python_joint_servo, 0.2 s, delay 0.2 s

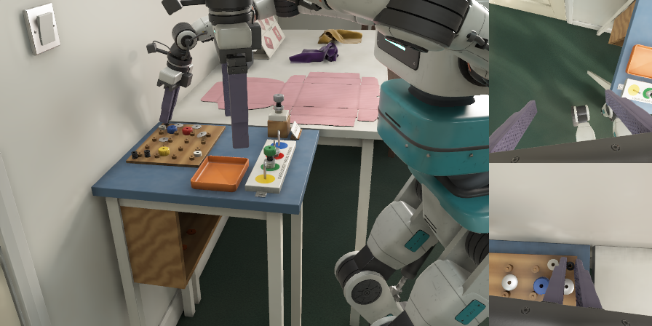R joints 95 49 -115 59 -89 58 -142, 635 -485 34, 31 -15 -94, -43 -90 0, 15. L joints 117 33 -99 87 -67 98 -126, 481 166 258, 0 0 -100, 0 -100 0, 128. Torso joints 281. Base. Camera 544 917 561, -9 -89 -45, -99 12 -4
right.servo_j([1.659, 0.859, -2.004, 1.031, -1.546, 1.006, -2.476])
right.gripper.move(0.015)
left.servo_j([2.051, 0.578, -1.720, 1.521, -1.176, 1.709, -2.202])
left.gripper.move(0.128)
torso.move(0.281)
base.move(0.000, 0.000, 0.000)

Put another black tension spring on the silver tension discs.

right.servo_j([1.823, 0.930, -2.077, 1.278, -1.609, 1.089, -2.263])
right.gripper.move(0.012)
left.servo_j([2.053, 0.578, -1.719, 1.519, -1.175, 1.711, -2.202])
torso.move(0.280)
